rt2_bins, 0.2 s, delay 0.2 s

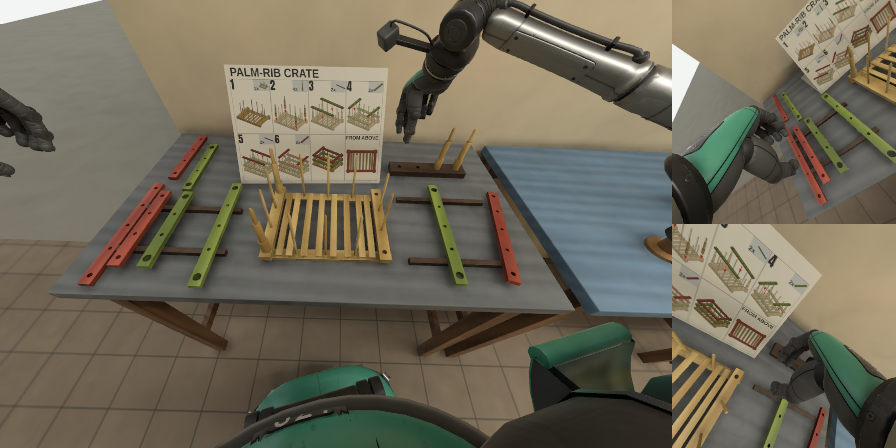R 560 -290 204, -12 4 -99, 96 -25 -13, 32, tips 15 23 125, 23 70 125, 6 70 125, -10 40 66, -21 39 59. L 492 332 272, 1 0 -100, -94 34 -1, 39, tips 15 -20 124, 21 -74 125, 4 -74 125, -12 -75 122, -27 -77 109. Base. Head -14 44. Camera 134 -19 465, 60 -17 -78, -23 -97 3

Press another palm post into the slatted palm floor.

0 142 91 132 128 128 128 170 128 128 128 128 128 128 128 128 128 128 128 128 128 128 128 128 128 128 128 128 128 150 128 128 128 128 128 128 128 128 128 128 128 128 128 128 128 128 128 128 128 128
